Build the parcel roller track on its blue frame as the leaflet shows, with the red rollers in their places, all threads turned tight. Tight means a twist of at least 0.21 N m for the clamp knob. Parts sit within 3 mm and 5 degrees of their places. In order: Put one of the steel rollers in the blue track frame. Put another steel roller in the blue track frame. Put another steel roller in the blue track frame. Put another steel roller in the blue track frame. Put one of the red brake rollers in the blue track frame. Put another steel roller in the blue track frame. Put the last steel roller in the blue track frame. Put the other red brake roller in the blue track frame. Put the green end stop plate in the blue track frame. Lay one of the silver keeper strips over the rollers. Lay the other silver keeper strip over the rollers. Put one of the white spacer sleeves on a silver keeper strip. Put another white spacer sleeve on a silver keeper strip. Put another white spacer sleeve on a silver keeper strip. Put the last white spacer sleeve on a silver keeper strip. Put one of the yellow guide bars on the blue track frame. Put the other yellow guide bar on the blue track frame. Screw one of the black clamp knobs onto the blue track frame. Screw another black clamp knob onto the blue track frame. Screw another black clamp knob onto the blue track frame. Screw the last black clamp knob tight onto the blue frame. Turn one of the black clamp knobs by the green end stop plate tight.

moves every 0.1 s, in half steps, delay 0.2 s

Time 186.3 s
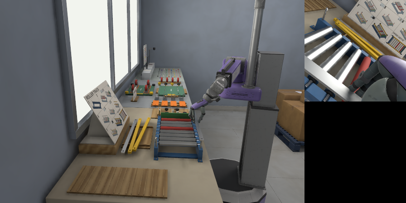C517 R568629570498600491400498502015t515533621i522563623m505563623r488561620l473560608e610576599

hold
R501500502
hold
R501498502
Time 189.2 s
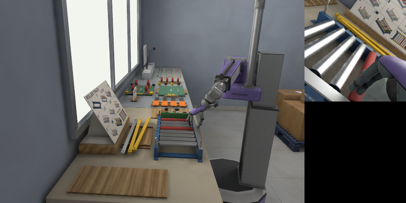C517 R566637570499599490400499502024t515529622i521566623m504570623r488567620l472570608e608583600

R372490522503502490500
R370490523504502492500l500499500
R377490520504502492500l500499500
R398492519502502495500
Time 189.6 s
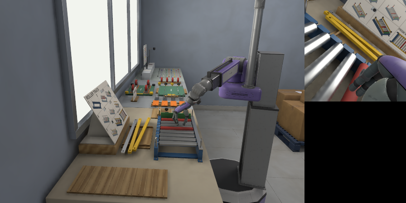C517 R542635574505600492400506503023t515529622i521567623m504567623r488567620l472570608e587580600

R426494515501502497500
R460496508502500499500
R484496504
hold
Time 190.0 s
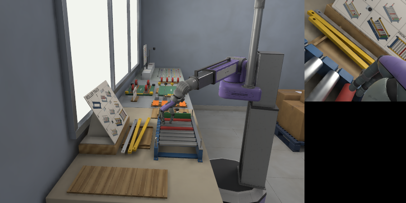C517 R523634577510599493401510505023t515529622i521567623m504567623r488567620l472569608e566578600

hold
hold
hold
hold
R503500501
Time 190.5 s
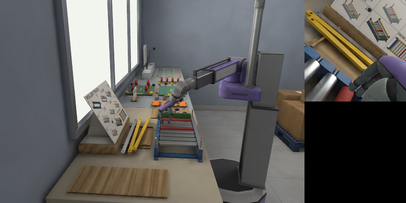C517 R522633577509599494401510504023t515529622i521567623m504567623r488567620l472569608e564577600

hold
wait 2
B500502500
B498510500
B496520500
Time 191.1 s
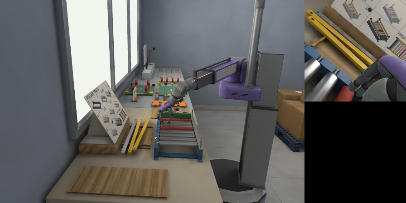C517 R523634577509599494401510504023t515529622i521567623m504567623r488567620l472569608e565578600

R500500496 B495525500
B495521500
R501496504
hold
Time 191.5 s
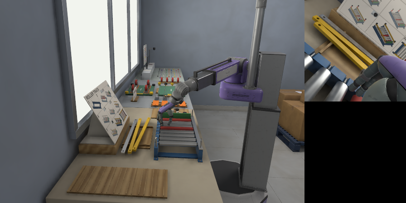C517 R521634568509599494401510504023t515529622i521567623m504567623r488567620l472569608e563578592

hold
hold
hold
hold
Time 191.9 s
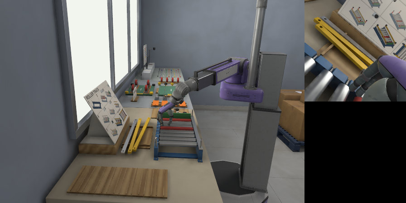C517 R522633568509599494401510504023t515529622i521567623m504567623r488567620l472569608e564577590

hold
R484500504
R464502507501500497500
R434504512502502495500
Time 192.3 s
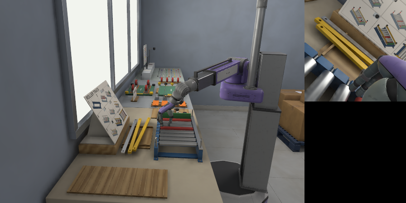C517 R521634568509599494401510504023t515529622i521567623m504567623r488567620l472569608e563578590

R413506513502502493500
R397508517502502493500
R393508516504502492500
R391508517504502494500
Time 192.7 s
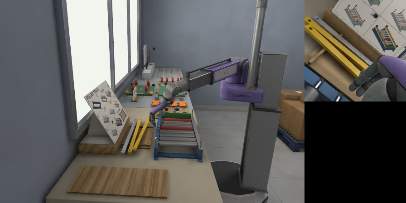C517 R507635570513599495401514505023t515529622i521567623m504567623r488567620l472569608e551578590

R393508516502502495500
R402508517502502495500
R414510515502500495500
R444518510501500497500
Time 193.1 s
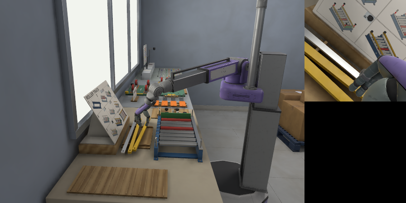C517 R485637573519598497402519507023t515529622i521567623m504567623r488567620l472569608e527579590

R476524505
R497518503
hold
hold
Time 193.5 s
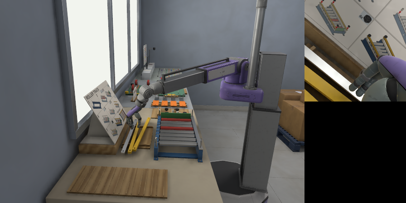C517 R475641575521598498403521507023t515529622i521567623m504567623r488567620l472569608e514582590

hold
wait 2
R502496499
hold
hold
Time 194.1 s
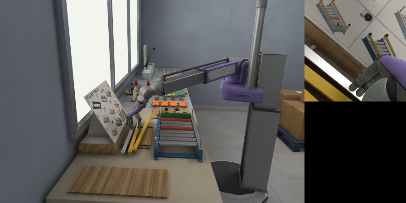C517 R475642575520598498402521507023t515529622i521567623m504567623r488567620l472569608e514583590

hold
R495498504498502505500
R486500507494502513500
R476504511491502522500
R471506513489502528500
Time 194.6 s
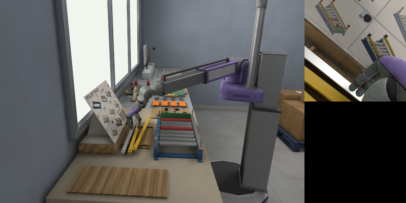C517 R474642575518598497402518508023t515529622i521567623m504567623r488567620l472569608e514583590

R476506511490502525500
R484504508494502517500
R493500505495502510500
hold
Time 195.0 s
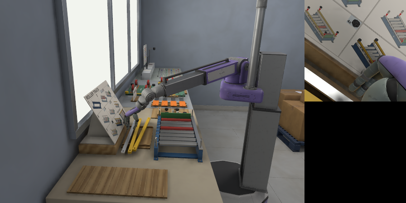C517 R469643577502600491400503508023t515529622i521567623m504567623r488567620l472569608e517588595

hold
hold
R501514502
R499530503
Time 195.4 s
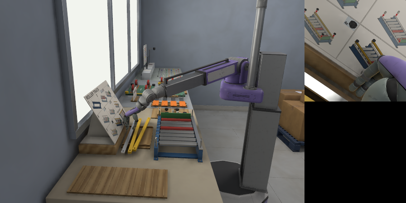C517 R468643577499599489400500509023t515529622i521567623m504567623r488567620l472569608e518589596

R499532503
R501524502
R503514501
R503512501t500499500
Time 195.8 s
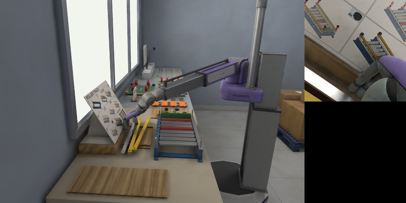C517 R467649577499599489400500509023t515529622i521567623m504567623r488567620l472569608e518593596

R506512500
R509514501t500502500i500498500m500499500r500497500l500501500
R507510502500496500500t500503499l500498500
R503504501500492500500t501510497i500495499m500498499r500494500l500494500
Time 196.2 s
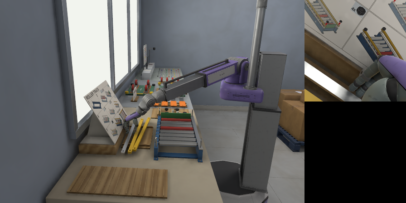C517 R468651577499599490400500509022t515529622i521567623m504566623r488567620l472569608e518596596

R501502502500490500500t502517494i500491498m500496499
R501500502500490500500t503525489i500485496m501493498
R500500500500492500500t503525488m501493497r500494498
Rt503526488i499484495m501492497r500494498l500498500
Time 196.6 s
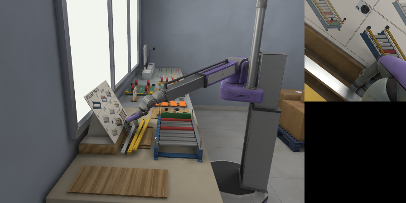C517 R469652577498599490400499504016t516534621i521564623m504564622r488563620l472563608e519597597

Rt502525489i499483495m500492497
hold
hold
R505478502
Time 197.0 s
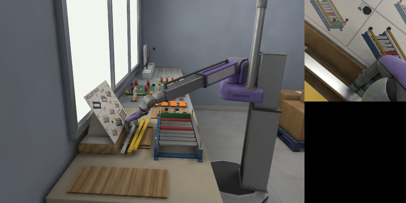C517 R468652577498599490400498501014t516534621i521564623m504563622r487562620l472562608e519598597

R511454502
R540432500
R573422496502498499500
R600420493
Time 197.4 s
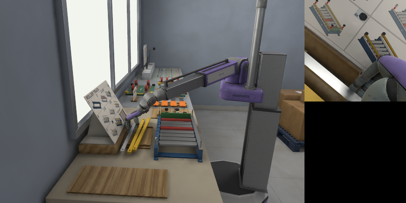C517 R470647577499599490400499501014t516534621i521564623m504563622r487561620l472561608e520594598

R610424491503498501500
R610430493503498501500
R610432493
R602436494504498499500
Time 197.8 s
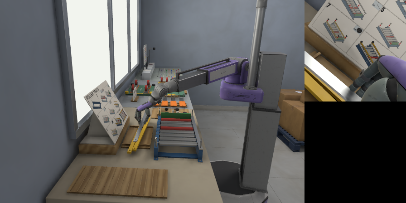C517 R489632575498600491400498500014t516534621i521564623m504563622r487561620l472561608e536581597

R592444494t500525488
R563474496
R533504498
R511512500
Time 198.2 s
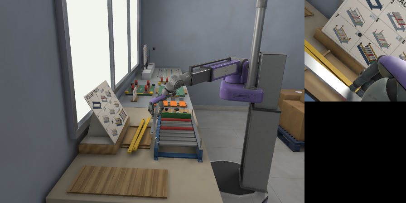C517 R509621574498600493400498499014t516534621i521564623m504563622r487561620l472561608e556570597

R503504501
hold
hold
hold
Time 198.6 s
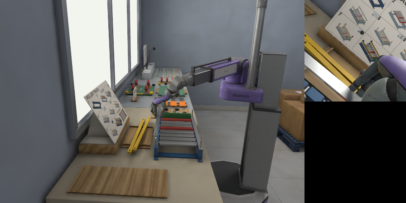C517 R511623574499600493400498499014t516534621i521564623m504563622r487561620l472561608e559571597

hold
R501498502
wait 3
R501504504
R501510504498498501500
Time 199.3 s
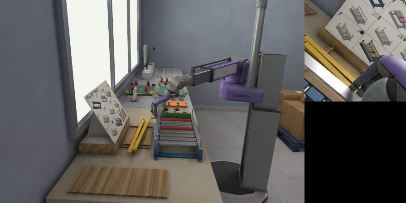C517 R511623574499600493400499499014t516534621i521564623m504563622r487561620l472561608e559571597

R501512504498496501500
R501512502498496501500
R501510502
R503508501
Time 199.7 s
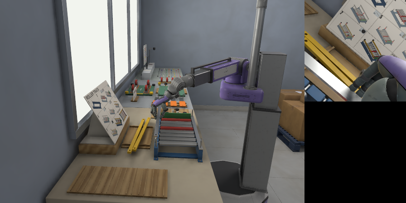C517 R511625574499600492400498497014t516534621i521564623m504563622r487561620l472561608e559573598

R503508501t499525488m501493497r501495498
R503508501
R501504502
R501500502
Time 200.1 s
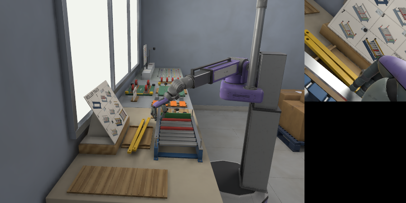C517 R511628574498600492400498497014t516534621i521564623m504563622r487561619l472561608e559575598

hold
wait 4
R503498501500502500500
R503500501497502499500
R503504501496500500500
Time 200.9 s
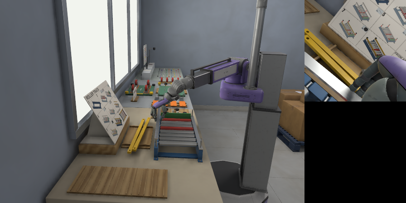C517 R511628574498600492400498497014t516534621i521564623m505563622r487561619l472561608e559576598

R501504504
R501504504496500501500
R501502502
hold
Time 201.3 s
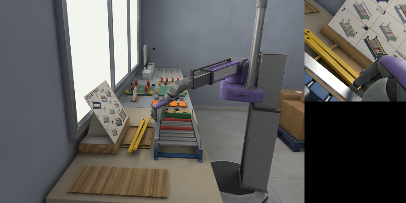C517 R511630574499599490400498498014t515534621i521564623m505563622r487561619l472561608e559577599

hold
hold
R501512502
R501528502
R501540502
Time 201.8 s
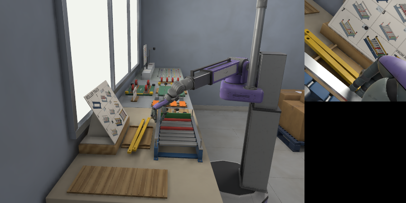C517 R511630574498599489400498498014t515534621i521564623m505563622r487561619l472561608e560578599

R501544502t499519492i499487497m500495498r501496499
R501540502t499507498i500496499m500498499r500499500
R501530502498500501500t500499500i500501500m500501500r500501500
R501516502l500501500
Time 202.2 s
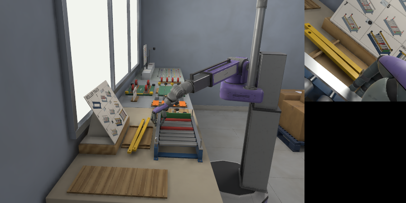C517 R511638574498599489400498498015t515534621i521564623m504563622r488561619l472561608e559584599

Ri500501500m500501500r500501500l500502500
Rt499499500m500501500r500501500
Rt499497500i500503500m500503500r500503500l500504500
Rt498496500i500504500m500503500r500504500l500504500
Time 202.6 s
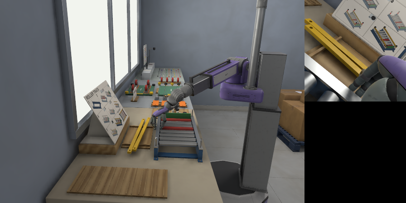C517 R511642574498599488400498498018t517532621i521566623m504565622r488563620l472562608e559588599

Rt498495500i500503500
Ri500500499m501500500
Rt498496500i500498500m500499500
Rt497496500i500497500
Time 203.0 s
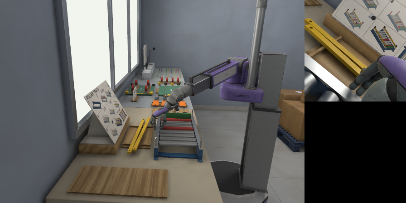C517 R511642574498599488400498498023t517531621i521570623m504568623r487566620l472566608e559588599

R503488503
R504470505500502500500i500499500
R509460518501512497500
R522462541500530496500r500501500
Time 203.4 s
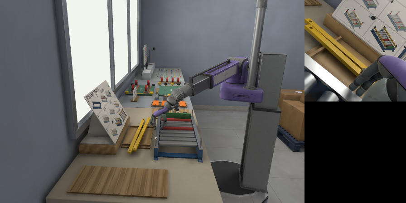C517 R511642574498599488400498498024t516528621i521567623m504567622r487567620l472567608e559587599

R528476553500538496500t501500501i500501500m500501500r500502500l501503500
R525488548501534497500l501505500
R514494533501524497500i500501500
R508498516i500501500m500501500l500502500
